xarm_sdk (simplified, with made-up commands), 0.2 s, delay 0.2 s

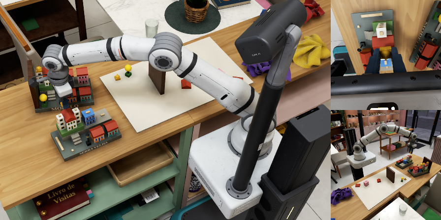R 489 541 193, 0 -1 -100, 100 0 0, 21. Base. Camera -591 812 1437, 54 -36 -76, -50 -86 5
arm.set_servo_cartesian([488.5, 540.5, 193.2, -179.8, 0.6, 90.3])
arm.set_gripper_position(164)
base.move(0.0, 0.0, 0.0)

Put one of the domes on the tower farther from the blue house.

arm.set_servo_cartesian([480.8, 567.8, 166.0, -179.6, 0.3, 90.9])
arm.set_gripper_position(0)
